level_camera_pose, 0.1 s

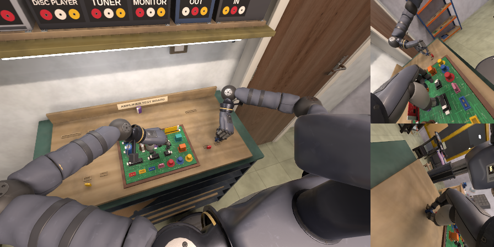R 236 701 473, -38 90 -21, 37 -6 -93, 0, tips 15 39 125, 17 56 126, 6 45 63, -10 43 56, -22 42 51. L -33 663 370, 13 99 5, -93 14 -34, 25, tips 15 -19 124, 15 -74 125, 6 -43 74, -10 -40 66, -22 -39 59. Camera 739, 8 78 62, 99 -11 0
R559675368462590479537494407000t500500500i500500500m500500500r500500500l500500500 L492666342513599505407514466025t500500500i500500500m500500500r500500500l500500500

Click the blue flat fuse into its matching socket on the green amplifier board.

R558670368462590479537494407001t501510497i501490497l501499500 L491661345512599506407513466018t501494499i501507499m500500498r500500498l500500499
